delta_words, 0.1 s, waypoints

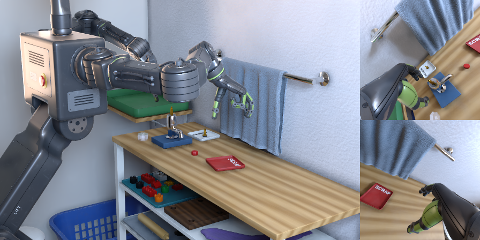R 160 457 1653, -1 100 1, 97 1 26, 92, tips 15 -7 124, 24 101 125, 6 101 125, -10 40 66, -21 39 60. L -57 500 2047, -2 100 1, -91 -1 -41, 54, tips 15 -12 124, 24 -81 126, 7 -81 125, -10 -40 66, -22 -39 59. Base. Camera 681, 0 28 96, 100 0 0

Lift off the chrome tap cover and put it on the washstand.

R left 1 up 1 tipaway 0t500500500i499500500m500500500r500500500l501500500 L right 21 down 2 near 9 tipaway 0 open 1t500501500i500500500m500500500r500500500l500500500 B500500500
